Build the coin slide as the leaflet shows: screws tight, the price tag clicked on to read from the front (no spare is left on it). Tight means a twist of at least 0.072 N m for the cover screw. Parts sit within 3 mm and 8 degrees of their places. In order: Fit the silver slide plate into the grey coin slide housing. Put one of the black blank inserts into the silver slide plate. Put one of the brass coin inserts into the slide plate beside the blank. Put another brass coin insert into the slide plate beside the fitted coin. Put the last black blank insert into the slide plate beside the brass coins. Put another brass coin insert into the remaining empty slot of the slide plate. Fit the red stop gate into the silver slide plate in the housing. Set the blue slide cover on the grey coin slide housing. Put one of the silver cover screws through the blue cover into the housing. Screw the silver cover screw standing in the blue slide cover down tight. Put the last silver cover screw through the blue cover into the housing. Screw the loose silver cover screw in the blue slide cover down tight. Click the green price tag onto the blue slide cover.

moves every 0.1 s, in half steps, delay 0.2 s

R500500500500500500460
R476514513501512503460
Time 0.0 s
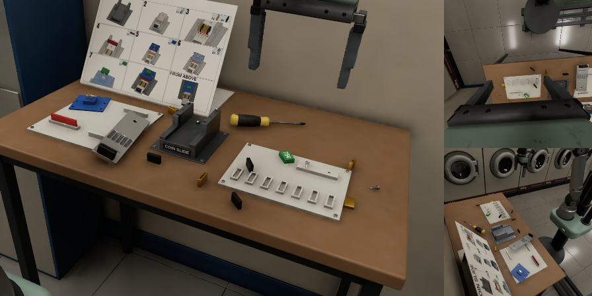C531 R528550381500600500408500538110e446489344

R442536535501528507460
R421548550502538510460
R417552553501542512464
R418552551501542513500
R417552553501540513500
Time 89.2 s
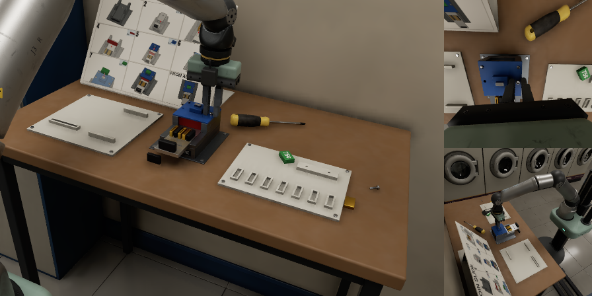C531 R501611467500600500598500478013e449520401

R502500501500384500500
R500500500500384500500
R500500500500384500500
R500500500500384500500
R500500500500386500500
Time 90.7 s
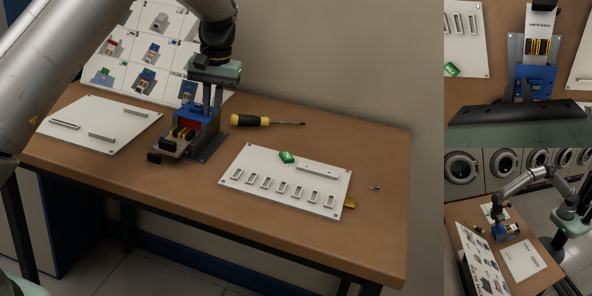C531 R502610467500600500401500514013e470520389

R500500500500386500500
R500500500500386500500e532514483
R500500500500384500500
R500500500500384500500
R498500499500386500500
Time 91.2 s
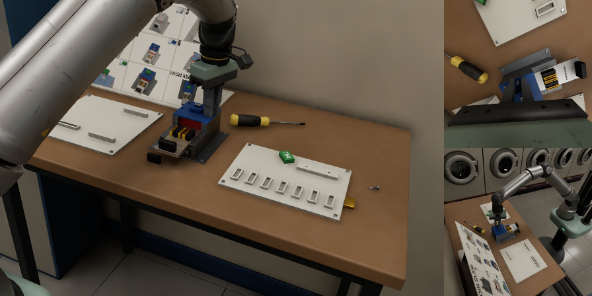C531 R502610468500600500454500411013e479524385

R500500500500386500500
R502502501500384500500
R500500500500392500500
R500500500500434500500
hold
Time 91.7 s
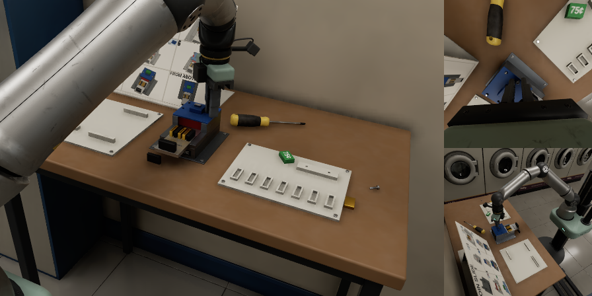C531 R502611468500600500559500419013e486528382

hold
R498500499500500500500
hold
R500500500500500500487
hold
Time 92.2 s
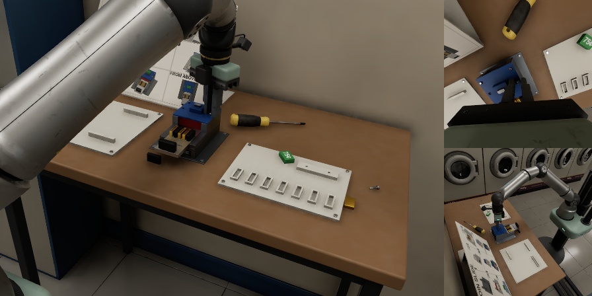C531 R502611467500600500573500432013e486528382

hold
hold
hold
hold
R501500498500508500500
R501500498500550500500
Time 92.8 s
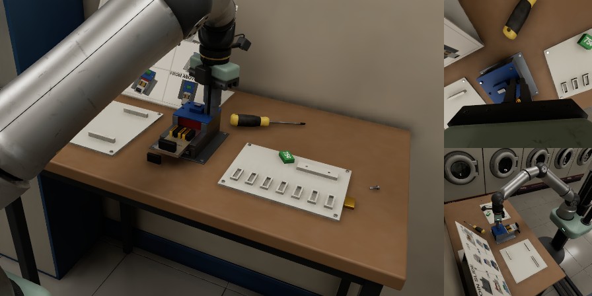C531 R501611468500600500573500432008e486528382

R501500498500594500500e486488507
R501500498500614500500
R501500498500616500500
R501500498500616500500
R501500498498616499500
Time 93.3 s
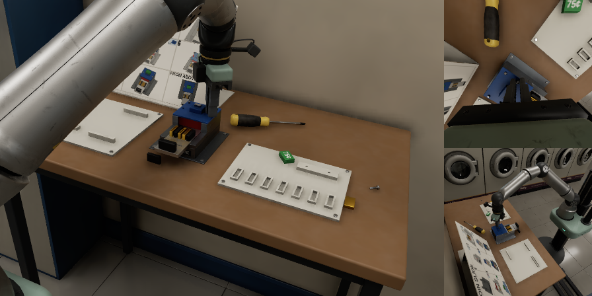C531 R501611468500600500511500401008e482525383

R501500498498618499500
R501500498500618500500
R501500498500616500500
R501500498498616499500
R501500498498616499500e479494512
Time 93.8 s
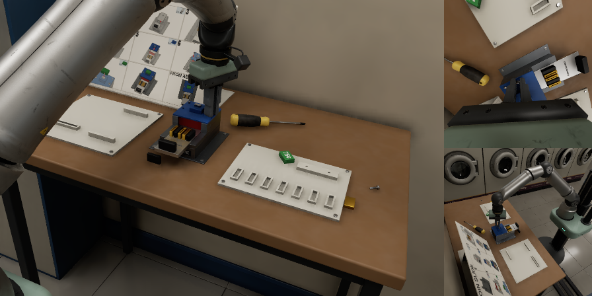C531 R501611468500600501415500447008e474521387

R501500498500616500500
R501500498500616500500
R501500498500616500500
R501500498500614500500
R501500498500616500500
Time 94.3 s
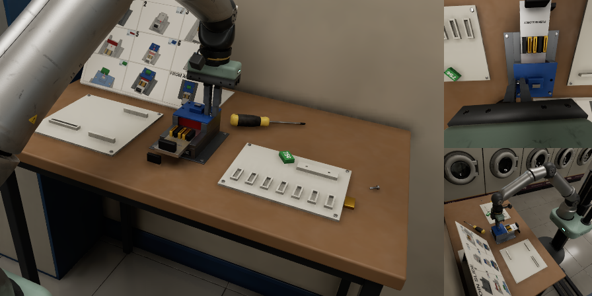C531 R502611468500600500416500554008e467519391

R501500498500616500500
R501500498500616500500
R501500498500616500500
R501498498500614500500
R500498500500614500500
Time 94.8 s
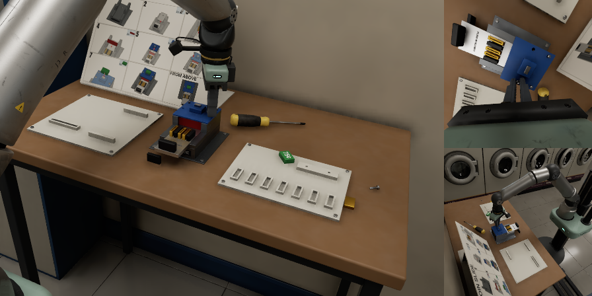C531 R502611468500600500501500600008e461518394

R500498500498616499500
R500498500498616499500e479504512
R500498500500616500500
R500498500500616500500
R500498500500606500500
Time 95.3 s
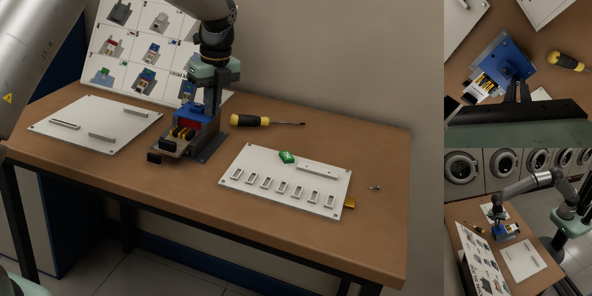C531 R502611468500600499590500543008e454519398

R500498500501564498500
R500498500501522498500
hold
hold
hold
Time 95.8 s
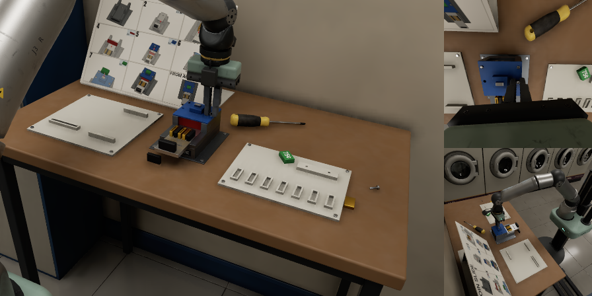C531 R502611468500600500596500471008e449520401

hold
hold
R500496500
hold
hold
R500496500500500500510
R500496500500500500506
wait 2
R500502500500474500500
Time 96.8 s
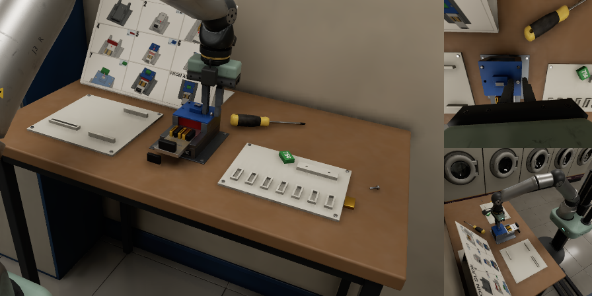C531 R502610468500600500596500471014e449519401

R500502500500426500500
R501500498500394500500
R501500498500386500500
R500500500500384500500
R500500500500384500500
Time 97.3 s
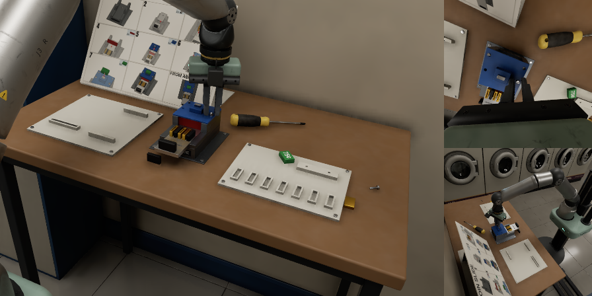C531 R502610468500600500598500519014e452519399

R500500500500386500500
R500500500500384500500
R500500500500384500500
R500500500500384500500
R500500500500386500500e532504483
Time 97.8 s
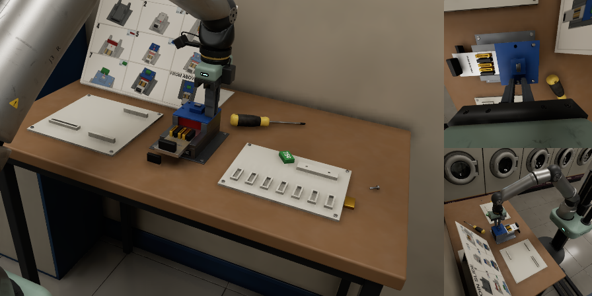C531 R502610468500600500514500599014e460518394

R500500500500386500500
R500500500500384500500
R500500500498384499500
R500500500498384499500
R500500500500384500500
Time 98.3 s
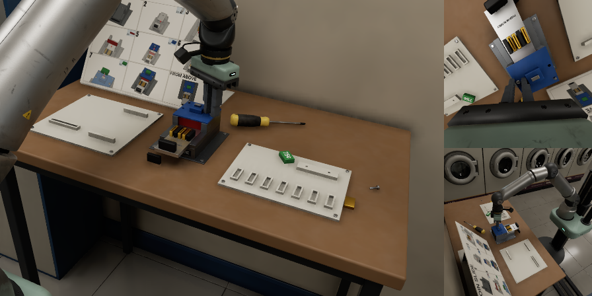C531 R502610468500600500424500565014e466519391

R500502500500386500500
R500500500500386500500
R500500500500384500500e533512484
R500500500500384500500
R500502500499384502500
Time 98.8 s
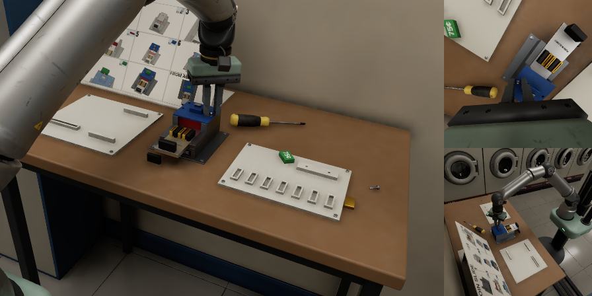C531 R502610468500600500414500450014e475521386

R498500499500384500500
R501500498500386500500
R500500500500386500500
R499502502500384500500
R500500500500384500500
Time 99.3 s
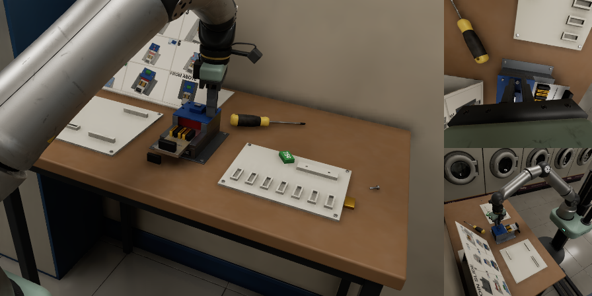C531 R502610467500600500508500400014e483525383

R500500500500412500500
R500500500500458500500
hold
hold
hold
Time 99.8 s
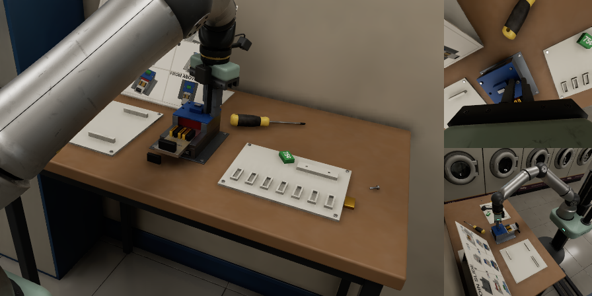C531 R502610467500600500574500432014e486528382

hold
hold
R500502500
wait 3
R500500500500500500486
hold
hold
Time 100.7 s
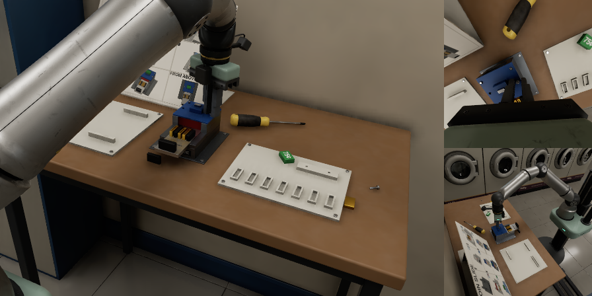C531 R502610468500600500573500432014e486528382

hold
R500500500500528500500e500500500
R500500500500574500500
R500500500500606500500
R500500500500614500500
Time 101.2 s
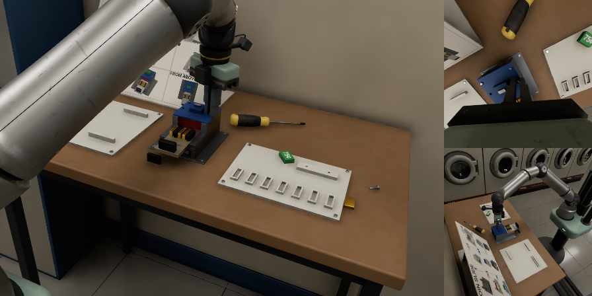C531 R501610468500600500561500420007e485527382

R501500498500614500500
R501500498500616500500
R501500498498616499500
R501500498498616499500
R501500498498616499500e478490510
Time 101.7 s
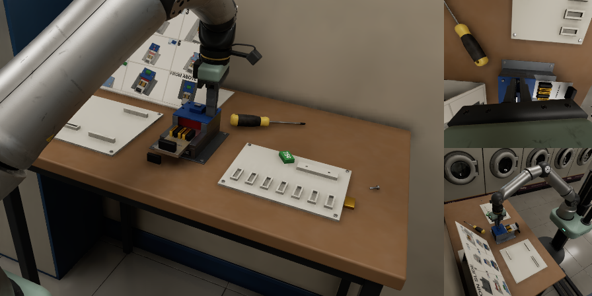C531 R501610468500600500456500410007e477522385

R501500498500614500500
R501500498500614500500
R501500498498616499500
R499500497498616499500
R499500497500616500500
